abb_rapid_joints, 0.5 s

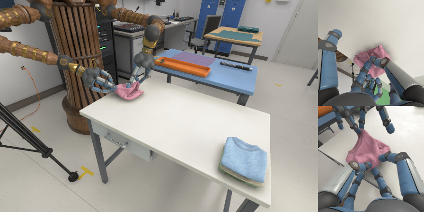R joints 56 87 -113 115 -131 14 -8, 718 -67 744, 48 70 -53, 27 -69 -67, 0, tips 0 -10 178, 45 0 179, 2 10 178, -48 0 179. L joints 25 86 -87 70 98 -91 -110, 784 85 786, -16 -18 -97, 89 40 -22, 0, tips 0 8 181, 115 0 177, -1 -12 180, -123 0 175. Torso joints 110. Base. Camera 1556 -417 1231, -62 54 -57, 63 78 6
T_ROB_R: MoveAbsJ [55.8,86.7,-113.5,115.2,-130.5,13.7,-8.4], vmax, fine, tool0;
T_ROB_R: g_MoveTo 0.1;
T_ROB_R: Set_thumb [0.0,-9.7,177.6];
T_ROB_R: Set_index [45.0,0.1,178.7];
T_ROB_R: Set_middle [2.1,10.0,177.9];
T_ROB_R: Set_ring [-47.6,0.1,179.4];
T_ROB_L: MoveAbsJ [25.4,85.9,-86.8,70.4,98.5,-90.9,-110.1], vmax, fine, tool0;
T_ROB_L: g_MoveTo 0.2;
T_ROB_L: Set_thumb [0.0,8.2,180.8];
T_ROB_L: Set_index [114.8,0.1,177.0];
T_ROB_L: Set_middle [-0.9,-11.6,180.2];
T_ROB_L: Set_ring [-122.9,-0.2,174.8];
Set_torso [109.6];
Set_base [0.0,0.0,0.0];

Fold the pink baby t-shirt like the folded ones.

T_ROB_R: MoveAbsJ [56.0,86.7,-113.5,115.2,-130.5,13.6,-8.5], vmax, fine, tool0;
T_ROB_R: g_MoveTo 0.5;
T_ROB_R: Set_thumb [0.0,14.4,161.3];
T_ROB_R: Set_index [45.7,0.1,179.4];
T_ROB_R: Set_middle [-0.3,-24.1,151.3];
T_ROB_R: Set_ring [-47.5,0.1,179.3];
T_ROB_L: MoveAbsJ [18.8,84.7,-85.1,55.3,102.0,-96.2,-123.3], vmax, fine, tool0;
T_ROB_L: g_MoveTo 0.0;
T_ROB_L: Set_thumb [0.0,-8.9,170.6];
T_ROB_L: Set_index [115.2,0.1,177.9];
T_ROB_L: Set_middle [0.0,11.4,166.4];
T_ROB_L: Set_ring [-128.4,-0.2,171.1];
Set_base [-0.1,0.0,0.0];
